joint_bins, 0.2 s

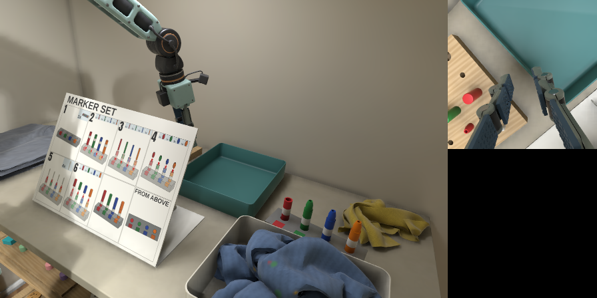R joints -25 47 -38 91 32 39 6, 637 -34 139, 22 -12 -97, -48 -88 0, 30. Torso joints 395. Base. Camera -10 -490 494, 80 41 -44, 49 -87 6

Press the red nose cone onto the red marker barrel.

110 132 127 127 126 128 148 56 128 128 128 128
